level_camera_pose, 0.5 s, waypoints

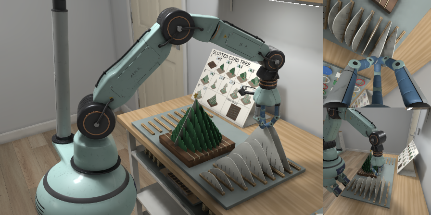R 345 611 1094, 0 100 0, 86 0 52, 0, tips 0 -9 147, 6 5 146, -7 5 145. Base. Camera 797, -2 43 90, 100 5 0
R586653523500600500586500552000t500500500i500500500m500500500 B500500500

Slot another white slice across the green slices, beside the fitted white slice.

R578631528499600500564501577000t500509496i491493494m509494495
